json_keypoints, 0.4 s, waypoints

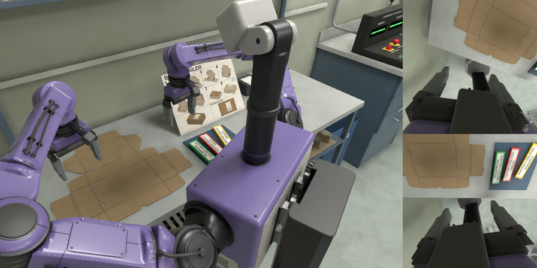R 394 -160 310, 0 2 -100, -16 -99 -2, 94. L 476 187 311, -1 -3 -100, -15 -99 3, 94. Base. Camera -123 469 856, 45 -65 -61, -83 -56 -1
{"right": {"points": [394.2, -162.3, 429.7, 403.5, -103.3, 311.0, 385.4, -215.9, 308.4]}, "left": {"points": [477.0, 189.7, 431.3, 467.5, 130.2, 312.9, 485.0, 242.8, 309.8]}, "base": [0.0, 0.0, 0.000]}

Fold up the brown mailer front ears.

{"right": {"points": [408.0, -136.0, 253.9, 426.8, -76.0, 136.8, 393.5, -184.9, 131.2]}, "left": {"points": [512.1, 185.8, 254.9, 494.0, 125.2, 138.1, 526.9, 234.2, 132.1]}}
